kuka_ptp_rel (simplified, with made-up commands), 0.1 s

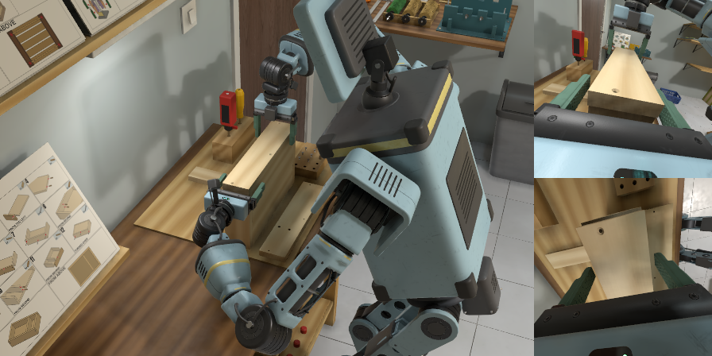R joints 137 45 -110 120 -77 79 -19, 423 -192 208, 1 0 -100, -100 1 -1, 96. L joints 50 40 -40 112 -55 45 -72, 425 41 196, 1 -100 0, -100 -1 -1, 100. Torso joints 436. Base. Camera -194 1407 1281, 30 -76 -58, -93 -37 0

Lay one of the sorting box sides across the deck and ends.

R: PTP_REL {A1 -0.17, A2 2.64, A3 -0.36, A4 0.35, A5 -0.83, A6 0.57, A7 -2.03}
L: PTP_REL {A1 0.48, A2 -0.72, A3 -0.86, A4 0.11, A5 -1.03, A6 -0.83, A7 0.78}
